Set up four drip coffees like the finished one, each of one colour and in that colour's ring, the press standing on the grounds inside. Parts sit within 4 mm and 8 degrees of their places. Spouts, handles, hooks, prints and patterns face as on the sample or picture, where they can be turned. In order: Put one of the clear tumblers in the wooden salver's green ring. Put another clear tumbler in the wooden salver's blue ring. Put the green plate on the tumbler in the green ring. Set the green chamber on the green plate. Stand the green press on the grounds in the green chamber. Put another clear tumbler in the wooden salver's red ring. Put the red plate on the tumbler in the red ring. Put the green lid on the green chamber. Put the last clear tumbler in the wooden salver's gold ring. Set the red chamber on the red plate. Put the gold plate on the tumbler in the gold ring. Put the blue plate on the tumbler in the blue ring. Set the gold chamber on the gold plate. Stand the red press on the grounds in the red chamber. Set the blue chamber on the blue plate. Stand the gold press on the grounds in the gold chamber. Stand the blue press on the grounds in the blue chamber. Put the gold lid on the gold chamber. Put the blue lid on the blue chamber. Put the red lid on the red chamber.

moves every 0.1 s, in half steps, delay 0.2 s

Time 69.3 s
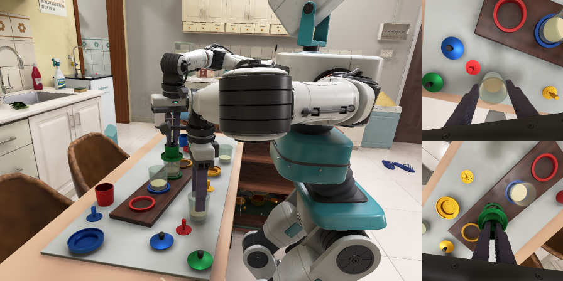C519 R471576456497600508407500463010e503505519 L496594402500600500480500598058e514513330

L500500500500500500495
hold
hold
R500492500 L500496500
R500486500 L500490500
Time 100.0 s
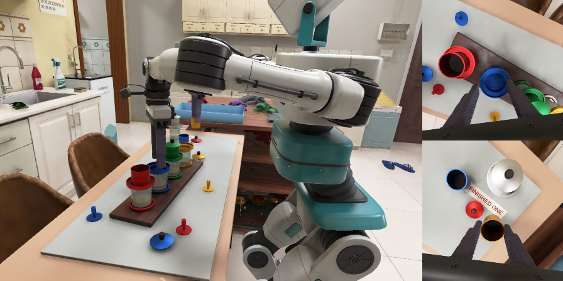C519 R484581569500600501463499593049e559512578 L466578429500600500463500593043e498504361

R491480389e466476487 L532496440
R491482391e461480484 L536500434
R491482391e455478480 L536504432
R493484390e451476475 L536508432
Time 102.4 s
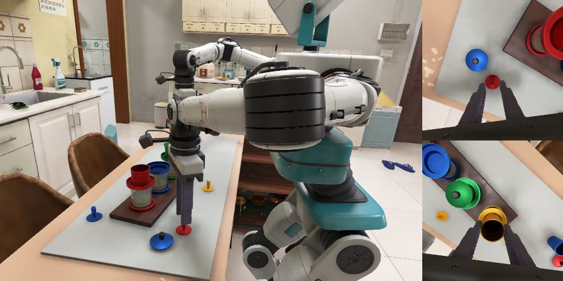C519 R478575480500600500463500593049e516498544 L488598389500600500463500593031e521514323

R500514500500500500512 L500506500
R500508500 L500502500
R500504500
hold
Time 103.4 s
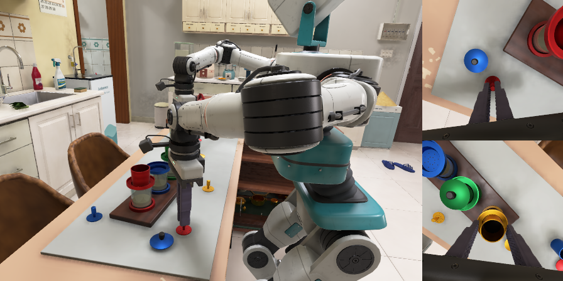C519 R478579480500600500463500593061e515500544 L488600388500600500463500593010e521514323

R501460504e509478501 L498456501
R499460515 L497440503
R496466531 L493428505
R494478555 L485422512
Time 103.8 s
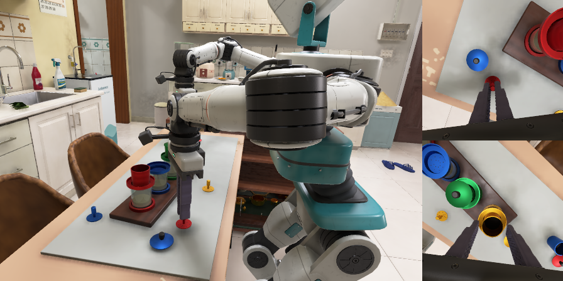C519 R478571480500600500463500593061e517495545 L487592388500600500463500593010e522511323

R493492577500500500504 L476422517e486464520
R493508594 L466428523e478460529
R491520601 L457436528e472466535
R491528603 L449446535
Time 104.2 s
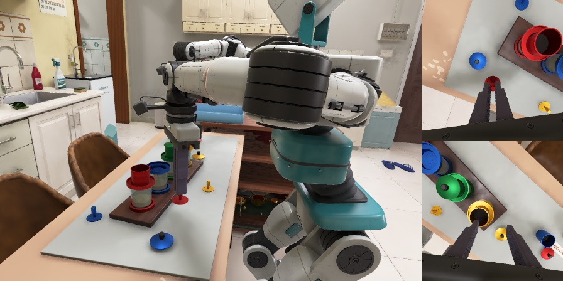C519 R477568494500600500463500593062e525497555 L483575391500600500463500593010e520504327

R491532603 L440454540
R491534603 L435464544
R491536603 L435472544
R492540598 L441484538
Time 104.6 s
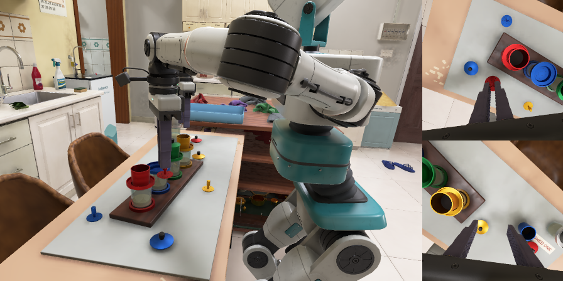C519 R475574516500600499463500593065e534503565 L471564399500600500463500593010e511499338

R493546589e529520522 L450496532
R493548572e520514514 L462510524
R495546553 L472518516
R497536529 L486520509
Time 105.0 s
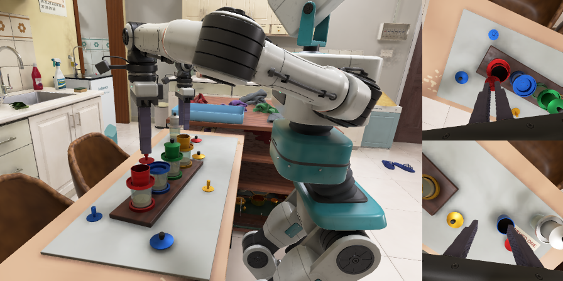C519 R473583537500600500463501593065e541508570 L459561407501600500463500593010e504498348

R498524511 L495516504
R499512504
L500504500
hold
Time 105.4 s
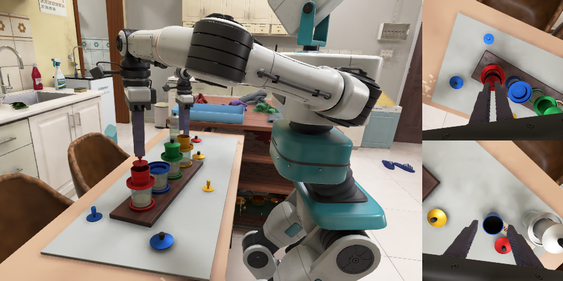C519 R473590542500600500463500593065e541510571 L457565409500600500463500593010e503500350

hold
R501510497 L500510500
R501520497 L502522499
R500528500 L502530499
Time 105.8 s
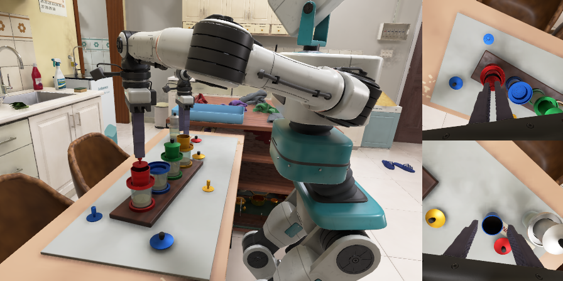C519 R473590542500600500463500593065e541510571 L457565409500600500463500593010e503500350

R500528500 L500532500
R500524500 L498532501
R500516500500500500480 L500532500
R500508500 L500524500
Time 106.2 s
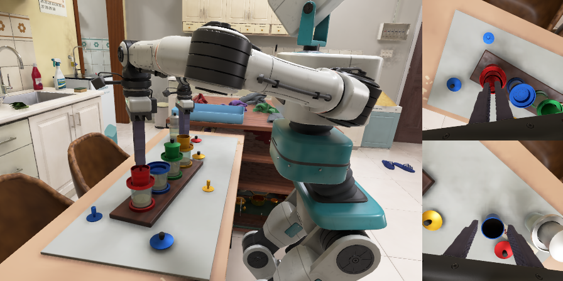C519 R473596542500600500463500593065e540512571 L457572409500600500463500593010e503503349

R500504500 L500516500500500500504
hold
hold
hold
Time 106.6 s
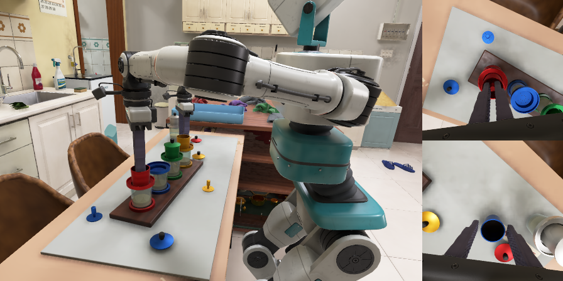C519 R473598542500600500463500593049e540513570 L457576409500600500463500593010e502505349

hold
R500500500500500500494
L500500500
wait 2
R500490500 L500496500
R500478500 L500490500
R501456496 L500486500
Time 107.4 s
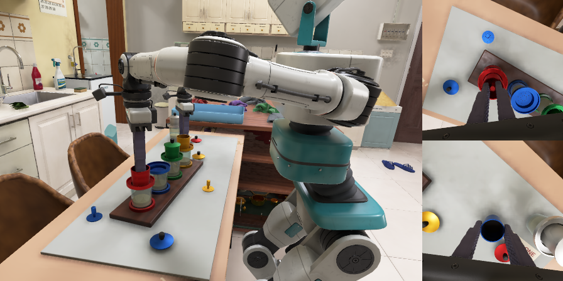C519 R473597542500600500463500593049e540513571 L457576409500600500463500593014e502505349

R499436490 L500484500
R496424476 L501482497
R496420459e487468488 L502480493
R496424440e478462480 L501480478
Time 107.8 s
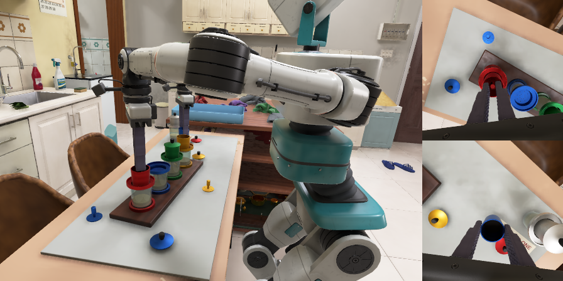C519 R472585540500600500463500593049e541509570 L457573409500600500463500593014e503504349

R495432425 L499482462500500500517
R492446412 L500486445e520490467
R492456403 L500488434
R492466397 L501492425
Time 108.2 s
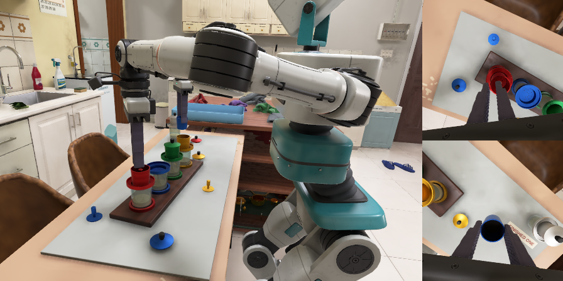C519 R471570524500600500463500593049e535501565 L457569401500600500463500593014e506502344

R491472395 L502496421
R490474393e452472441 L503498423
R491474395 L501498430
R489474396 L501502442
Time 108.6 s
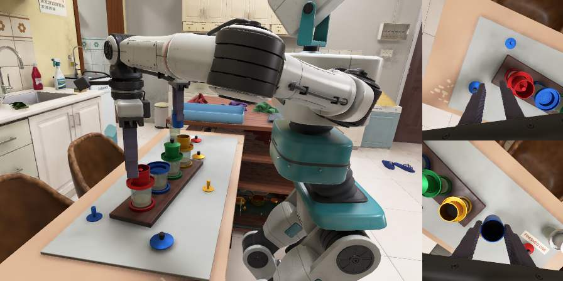C519 R470563501500600500463500593049e524496553 L457568385500600500463500593031e513503334

R489476396 L500504458
R491478395 L501506472
R491476395 L501506485
R491476395 L500504494
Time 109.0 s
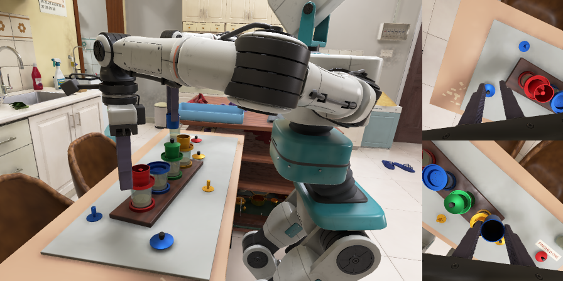C519 R467558478500600500463500593049e514492537 L458568375500600500463500593031e517505329

R490476393e475482409 L499502498
R490482393
R491488395
R492504405
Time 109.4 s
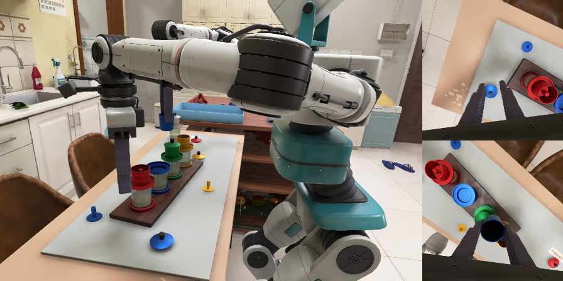C519 R466553455500600500463500593049e508489517 L458569374500600500463500593031e517505328

R492520418
R494540434
R495556451
R496564470
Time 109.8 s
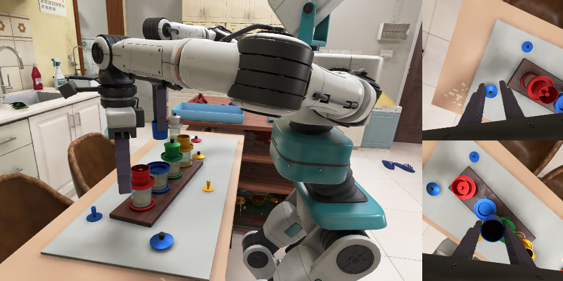C519 R464557437500600500463500593049e505492499 L458569374500600500463500593031e517505328

R497564486
R500548494
R501530497
R500514500
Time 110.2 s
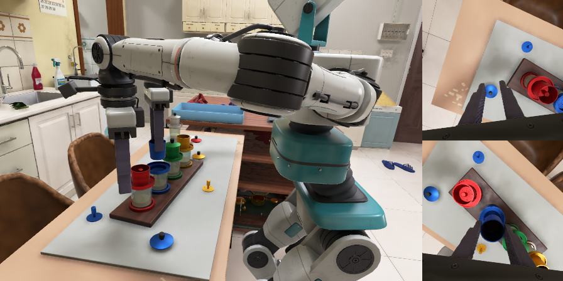C519 R464570432500600500463500593049e504498496 L458569374500600500463500593031e517505328

hold
hold
hold
R501508502
R499518503
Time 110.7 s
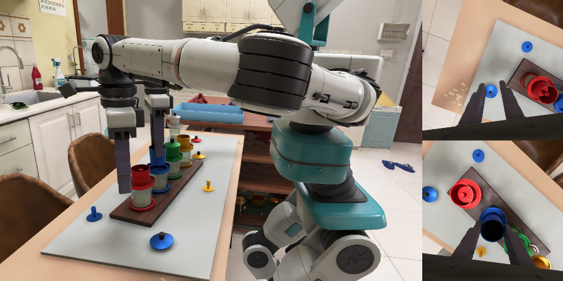C519 R464572432500600500463500593049e503499496 L458569374500600500463500593031e517505328

R499526503
R500526500
R502522499
R500514500500500500512
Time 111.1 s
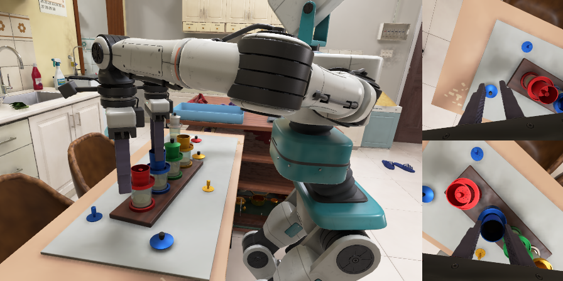C519 R464577433500600500463500593049e503502496 L458569374500600500463500593031e517505328

R500506500
R500502500
hold
hold
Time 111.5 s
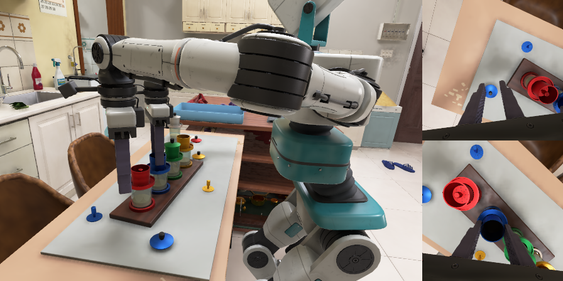C519 R464578432500600500463500593049e503503496 L458569374500600500463500593031e517505328

hold
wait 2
R500490500
R500480500
R500468500
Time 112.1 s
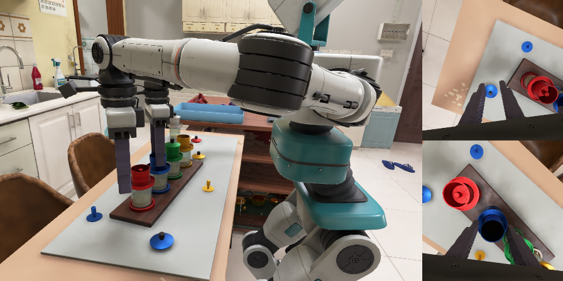C519 R464578433500600500463500593061e503502496 L458569374500600500463500593031e517505328

R504460501500498500471
R518462504500494500500
R535472509500490500500
R558484514500484500500
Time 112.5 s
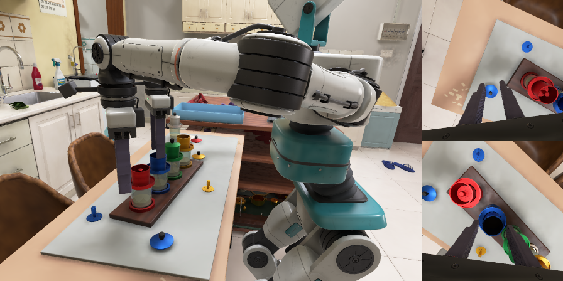C519 R465570433500600500461500592059e504498498 L458569374500600500463500593031e517505328

R578496517500478500500e508476546
R592510521500474500500e508480548
R595522522501472497500e507488544
R588536520501470497500
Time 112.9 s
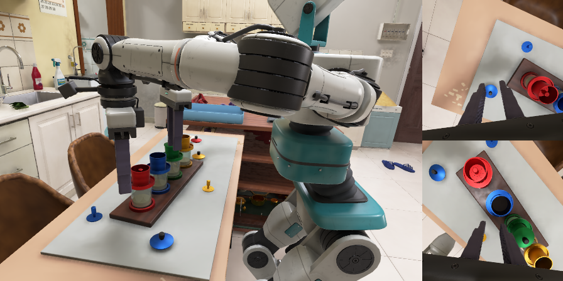C519 R481569437499600500448499585032e505493508 L458569374500600500463500593031e517505328

R578548517501470497500
R562564514499472498500
R546574509499476498500
R530574507499480498500
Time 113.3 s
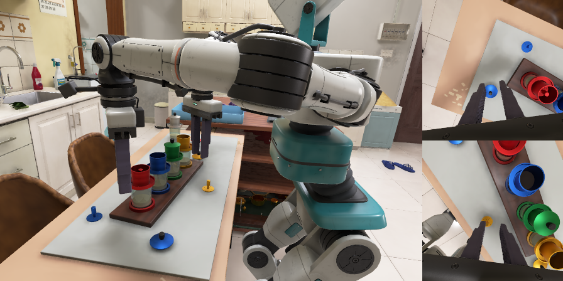C519 R498579441499600500430499572032e505495513 L458569374500600500463500593031e517505328

R516564503499484498500
R507546502500490500500
R503530501
R502514499500498500500
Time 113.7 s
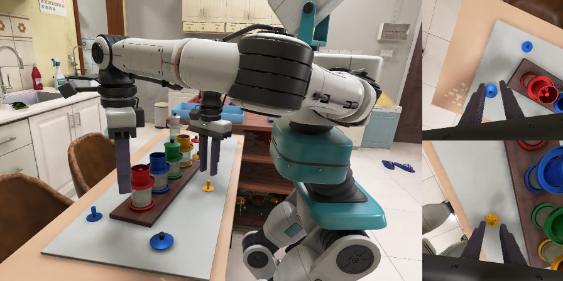C519 R502593442500600500422500563032e503502513 L458569374500600500463500593031e517505328

hold
hold
R500510500
R500520500
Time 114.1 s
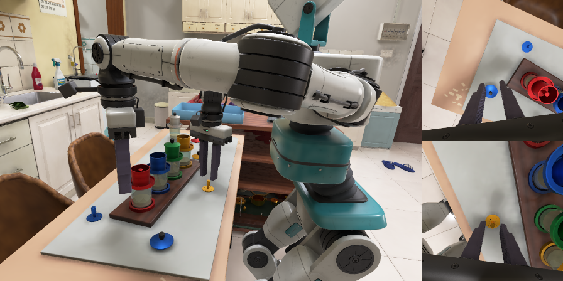C519 R502595442500600500422500562032e503503513 L458569374500600500463500593031e517505328

R500522500
R498518501500500500476
R498510501
R500506500
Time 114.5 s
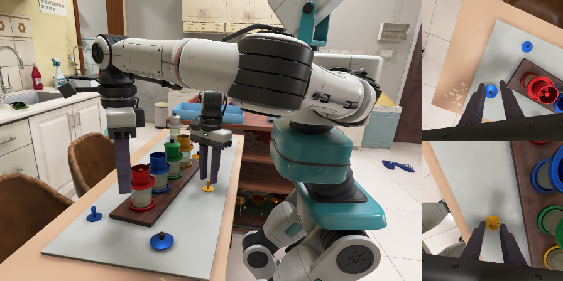C519 R502599442500600500422500562032e502505512 L458569374500600500463500593031e517505328

hold
hold
hold
hold
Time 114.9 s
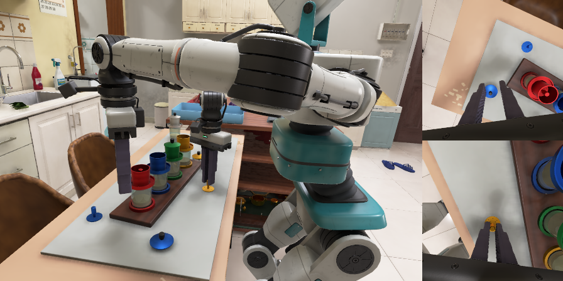C519 R502600442500600500422500562010e502506512 L458569374500600500463500593031e517505328

hold
R500500500500500500497
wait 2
R500490500 L497502503
R500478500 L494506506
R498460501 L487512511
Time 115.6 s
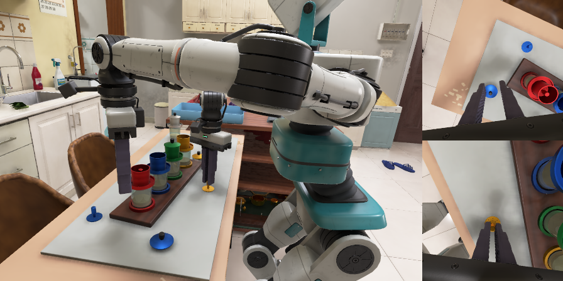C519 R502600442500600500422500562010e502505512 L458569374500600500463500593031e517505329

R496442506500498500500 L478518516
R490426514 L471524525
R485418524500498500500e519454531 L466528529
R477418538500496500500 L459532533
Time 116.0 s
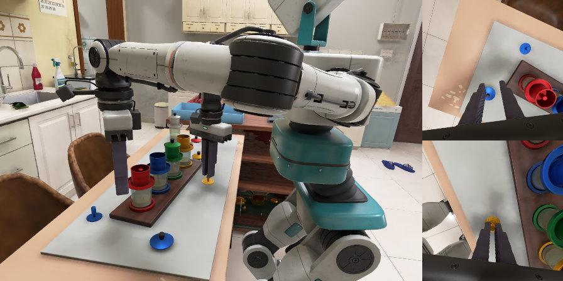C519 R502590443500600500421500561010e504499515 L454572377500600500463500593031e513506333

R470424549500494500500 L454536537e462510549
R460434561 L451540542e462508556
R454444569502496499500 L451540541e465514557
R452454576502496499500 L451540541e464524561
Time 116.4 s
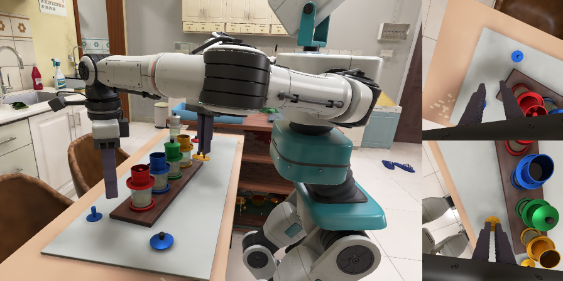C519 R496572451499600499419500559010e509492527 L445579384501600500463500593031e505508343

R449462579502496499500 L452540538
R451474579500496500500 L458536536
R455484571500496500500 L462532530
R464500555 L470528523
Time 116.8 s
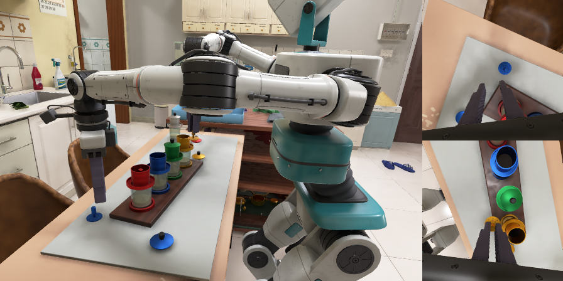C519 R485563468500600500418500557010e515492539 L434588393501600500463500593031e498514357

R473512539 L478524516
R485518522 L487516511
R493518511 L492510507
R499512503
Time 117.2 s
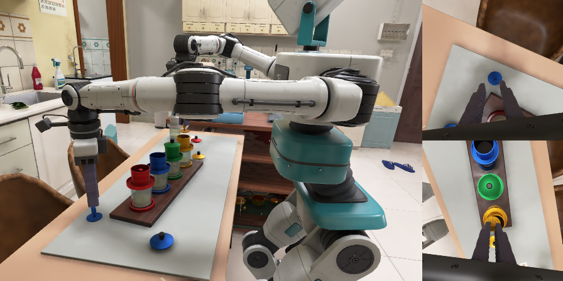C519 R478563479500600499417500555010e517494544 L428594398500600500463500593031e495518366

hold
hold
R502510499 L499510498
R502522499 L501520497
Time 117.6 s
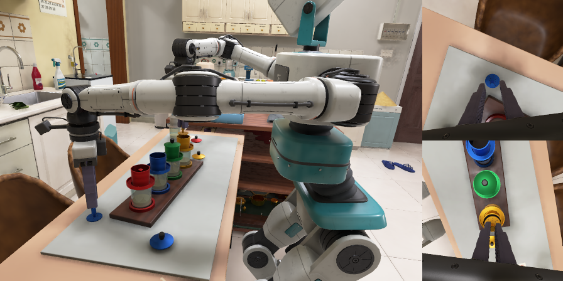C519 R478565480500600500417500556010e517495544 L428595398500600500463500593031e495518366

R500530500 L502524499
R500534500 L500518500500500500477
R500534500500498500500 L500512500
R500530500 L500506500
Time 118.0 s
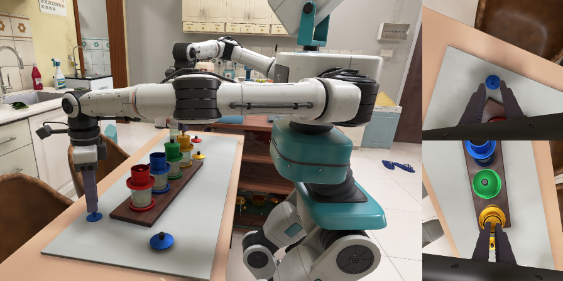C519 R478570480500600500417500555010e516498544 L428599398500600500463500593031e495520366

R500524500500500500500
R500516500500500500504
hold
R500502500 L500500500500500500497
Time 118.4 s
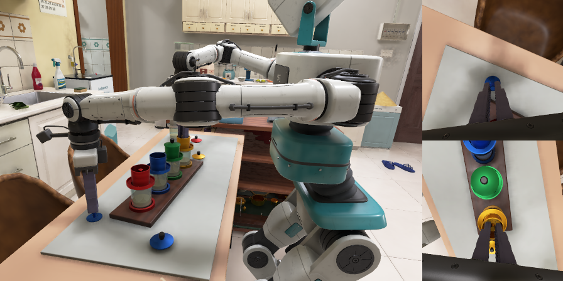C519 R478576480500600500416500555010e515500544 L428600398500600500463500593010e495521366

hold
hold
hold
R500494500 L500492500
